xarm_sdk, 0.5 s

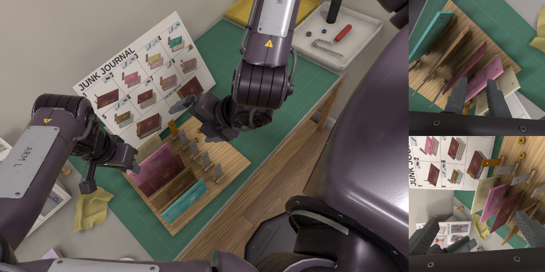R 434 27 273, 71 21 -67, -65 -18 -74, 110. L 520 196 204, -2 -14 -99, 88 48 -9, 27. Base. Camera 118 250 831, 41 -33 -85, -77 -63 -13
right.set_servo_cartesian([434.1, 27.0, 272.8, -132.2, 0.1, -74.0])
right.set_gripper_position(850)
left.set_servo_cartesian([520.0, 195.9, 204.5, -174.9, 6.6, 119.1])
left.set_gripper_position(210)
base.move(0.0, 0.0, 0.0)

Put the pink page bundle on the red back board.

right.set_servo_cartesian([434.0, 26.9, 272.5, -132.2, 0.1, -74.0])
left.set_servo_cartesian([526.1, 172.3, 201.0, -182.2, 14.2, 74.0])
left.set_gripper_position(201)
